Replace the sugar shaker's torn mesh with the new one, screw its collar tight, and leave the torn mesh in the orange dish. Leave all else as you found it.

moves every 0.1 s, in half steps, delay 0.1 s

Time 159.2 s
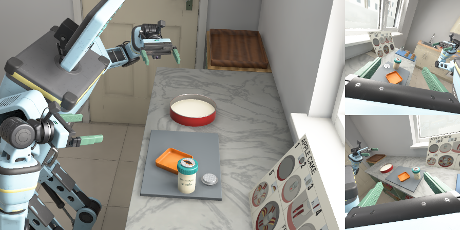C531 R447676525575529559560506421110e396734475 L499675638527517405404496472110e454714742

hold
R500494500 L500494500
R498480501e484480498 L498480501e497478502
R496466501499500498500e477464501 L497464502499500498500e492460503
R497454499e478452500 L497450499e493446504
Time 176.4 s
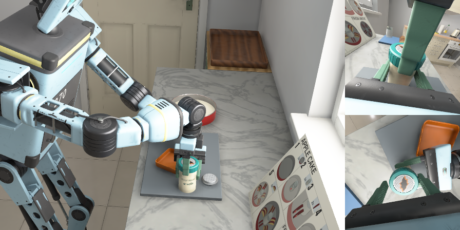C531 R520730555500600500529500596081e456674513 L521743552491521403400500509058e469722656

R500500500500608500500
R498500501499610498500
R500500500499610498500
R500500500499608498500
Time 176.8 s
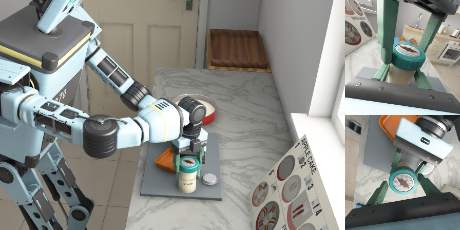C531 R520730555500600500590500543081e456675513 L521743552491521403400500510058e469722656

R500500500500608500500
R500500500502610499500
R500500500499610498500
R500500500499610498500
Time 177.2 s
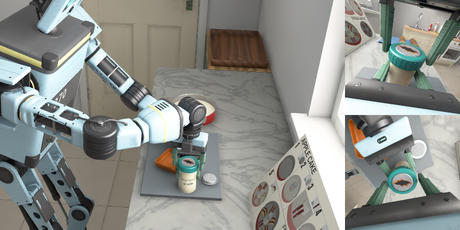C531 R520730555500600500593501462081e455677513 L521743552491521403400500510058e469722656

R500500500499610498500
R499500498500608500500
R498500501500610500500
R500500500499610498500
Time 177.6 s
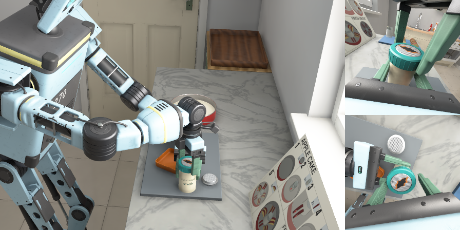C531 R520730555500600500534500406081e455678513 L521743552491521403400500510058e469722656

R501500502499608498500
R500500500499608498500
R498502501500610500500
R500500500500610500500
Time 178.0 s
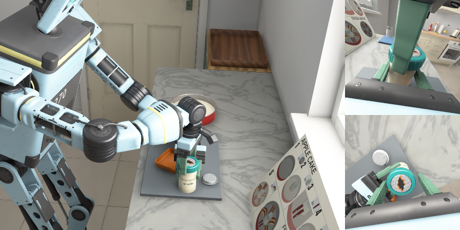C531 R520730555500600500453500412081e455679514 L521743552491521403400500510058e469722656

R500500500499608498500
R500500500499608498500
R500500500499610498500
R500500500500608500500
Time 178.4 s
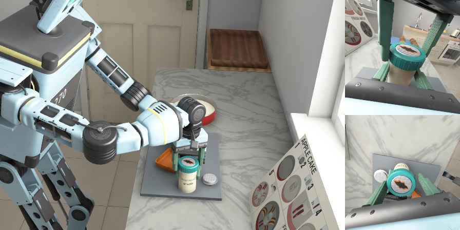C531 R520730555500600500403500475081e455681514 L521743552491521403400500510058e469722656

R499500503500590500500e499516506
R500500500500564500500
R498500501500534500500
R500500500499512498500
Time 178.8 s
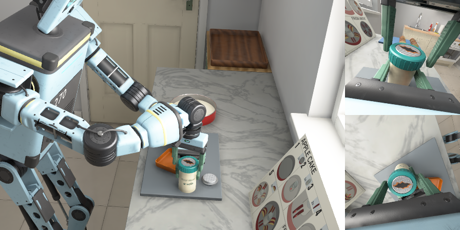C531 R520731555499600500409499541081e455684515 L521743552491521403400500510058e469722656

R500500500
R500500500500500500477
hold
hold
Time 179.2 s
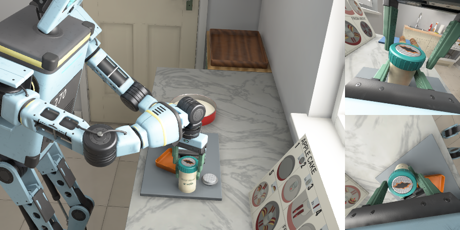C531 R520730555500600500411500546075e455684515 L521743552491521403400500510058e469722656

hold
hold
hold
R500500500501474502500
R500500500501446502500
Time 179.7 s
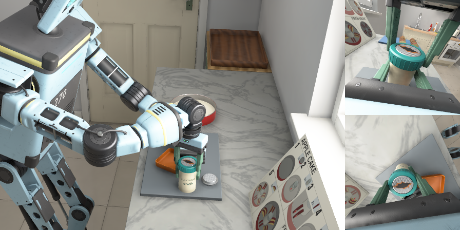C531 R520730555500600500410500544068e455684515 L521743552491521403400500510058e469722656

R498500501501420502500
R498498501501402502500
R497498499501394502500
R496498501501392502500
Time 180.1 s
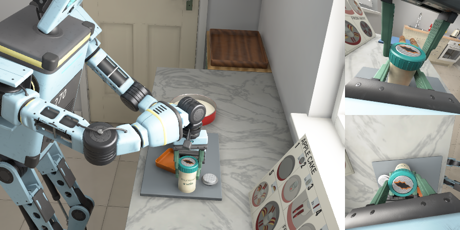C531 R521730555501600500402501481068e455683514 L521743552491521403400500510058e469722656

R496498501501392504500
R496500501501392504500
R496500501501392504500
R496498501499392506500
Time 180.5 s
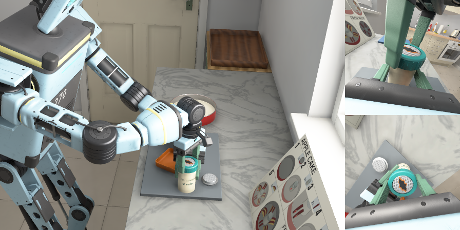C531 R521730555502600500447501415068e455681513 L521743552490521403401500510058e469722656

R494498499499392506500
R493500497499394506500
R495500496499392506500
R495500496497392507500
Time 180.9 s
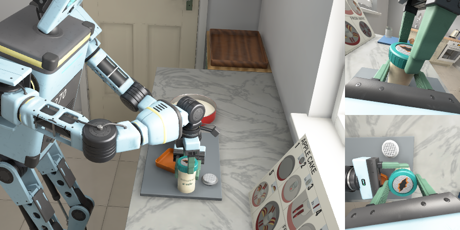C531 R521730556502600501525500403068e455679513 L520743552490520403401499510058e469722656

R495500496496392505500
R497500495496394505500
R496500493496394505500
R497500492497392502500
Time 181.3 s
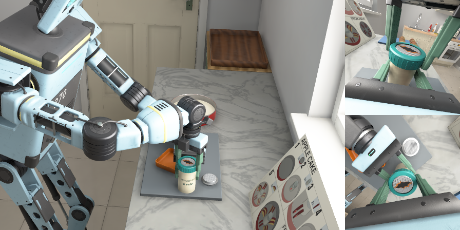C531 R521730556501600501588500453068e455677513 L521743552490520403400500510058e469722656

R497500492497392502500
R497500492497394502500
R499500491497394502500
R500498493496392501500
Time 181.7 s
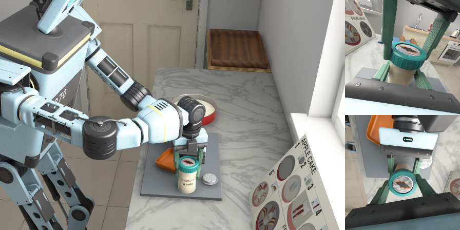C531 R520730556500600502595499532068e455676513 L521743552491521403400500509058e469722656

R500498493496392501500
R500500493496392501500
R500500493496394501500
R501500494496398501500
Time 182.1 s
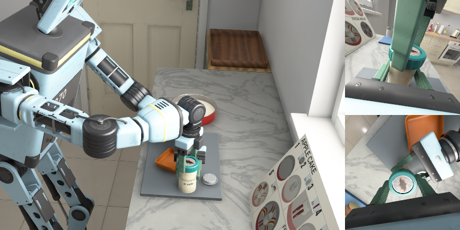C531 R520730556500600501541499591068e456675513 L521743552491521403400500509058e469722656

R501500494497414499500
R501498494498434501500
R502492496498464501500
R502488496
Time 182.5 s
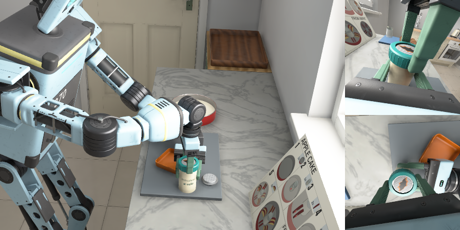C531 R520730556499600501483499599068e456674513 L521743552491521403400500509058e469722656

R501492497
hold
hold
R501478497
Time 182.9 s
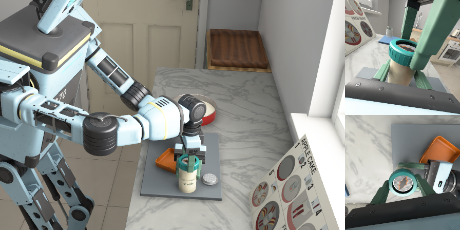C531 R520728555499600500482500598068e456673513 L521743552491521403400500509058e470722656

R500454493499500496500 L499500503500500500524
R496438466496500483500
R491434433490500471500 L500500500
R488438404486500458500 L499490498507500500500
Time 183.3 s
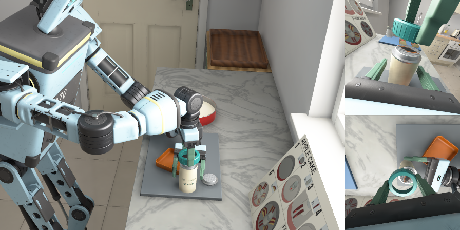C531 R520718550508600497482504598068e454669508 L521743553491521403400500509082e470722656

R488448390484500451500 L497480499516500499500
R486452386483500446500 L499468503527498497500
R484454387483500446500 L499458506535496495500
R486454396485500452500 L500454507538496496500
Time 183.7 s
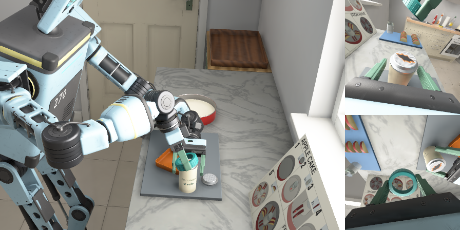C531 R517706526546588486488522597068e436664486 L521737553492536407400500508082e473719660

R487462410485500460500 L500460507535498498500
R491472433489500469500 L502470506526498499500
R495482460494500480500 L501482504516498499500
R498492482 L501490504509500499500
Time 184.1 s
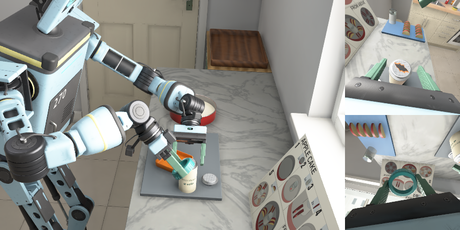C531 R515699508568570478496533594068e417665474 L521729554495556418400500506082e482707663

R498496494499500498500
R500500500
hold
hold
L503500501500500500490
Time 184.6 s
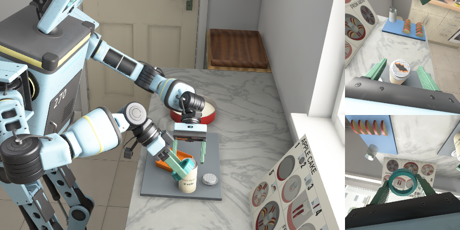C531 R515698507570568478496534594068e415666472 L522728554495558419400500507082e483705663

L505500504500500500461
L505500504
hold
hold
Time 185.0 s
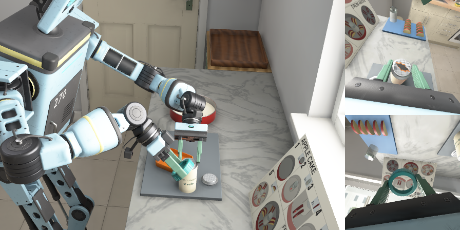C531 R515698507569568478496534594068e415666472 L522728555495558419400500507047e483705663

hold
hold
L498484501
L497468507500498500500
L491470533500490500500
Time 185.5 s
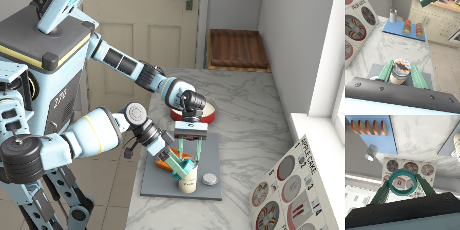C531 R515698507569569478496534594068e415666472 L522726555495558419400500506047e483704663

L480486559500484500500e492520573
L471510582498478501500
L468530592498474501500
R500500500 L468546592498476501500
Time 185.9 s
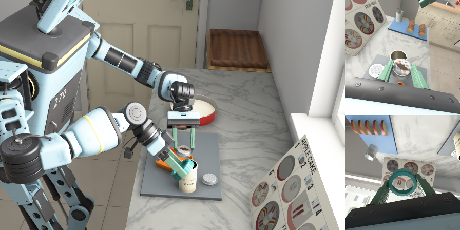C531 R515698507569568478496534594068e415665473 L518725569507558419400500492047e482708678

L469552583498478501500
L477556566500482500500
L484554547500486500500
L491544526
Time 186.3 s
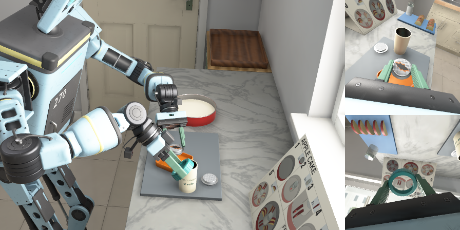C531 R515698507569568478496534594068e415665473 L511736586520558421403500476047e472715698

L498532508
L500516500
L500506500
L500502500
